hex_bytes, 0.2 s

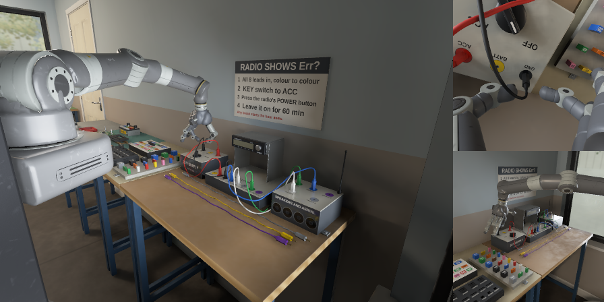R -122 328 1236, 1 99 16, -90 -6 44, 32, tips 0 -29 157, 30 106 171, 0 27 160, -30 113 167. Base. Camera 1323, 0 29 96, 100 -1 0

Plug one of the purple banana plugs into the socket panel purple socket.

8938315DD8058017F095D8007A486E8008647B780084585F800800800800800800
